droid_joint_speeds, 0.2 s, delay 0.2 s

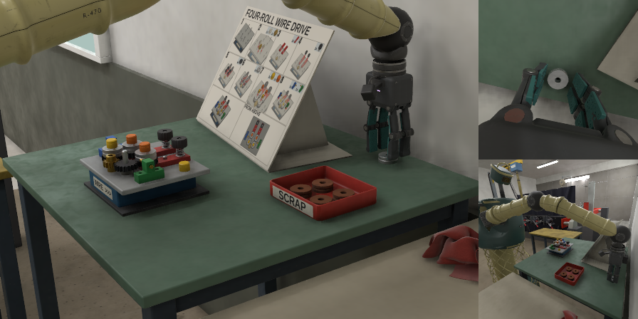R joints 107 11 -3 41 -1 -65 9, 1010 -417 894, 0 0 -100, 35 94 0, 49. Torso joints 637. Base. Camera -263 -1078 1379, 73 60 -34, 62 -78 -5

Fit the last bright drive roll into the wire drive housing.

[0.00, 0.00, 0.00, 0.00, 0.00, 0.00, 0.00, 0.56, 0.000, 0.000, 0.000, 0.00]
